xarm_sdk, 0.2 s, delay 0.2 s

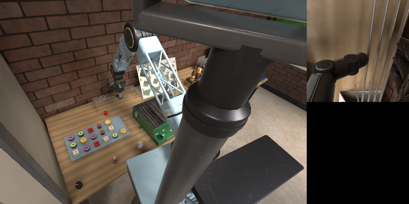R 829 94 92, 13 2 -99, 97 19 13, 49, tips 0 8 163, 30 80 178, 0 80 178, -30 81 178. Base. Camera -126 310 947, 63 -37 -68, -43 -90 9
arm.set_servo_cartesian([828.9, 94.0, 91.7, 172.3, 0.1, 101.2])
arm.set_gripper_position(274)
arm.move_thumb(0.0, 7.6, 162.5)
arm.move_index(30.3, 79.8, 178.4)
arm.move_middle(0.0, 80.1, 178.0)
arm.move_ring(-30.3, 80.6, 178.2)
base.move(0.0, 0.0, 0.0)

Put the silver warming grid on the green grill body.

arm.set_servo_cartesian([828.6, 93.5, 141.3, 172.1, 0.1, 101.2])
arm.set_gripper_position(191)
arm.move_thumb(0.0, 20.2, 152.2)
arm.move_index(30.3, 69.5, 180.7)
arm.move_middle(0.0, 69.3, 180.2)
arm.move_ring(-30.3, 72.0, 179.7)
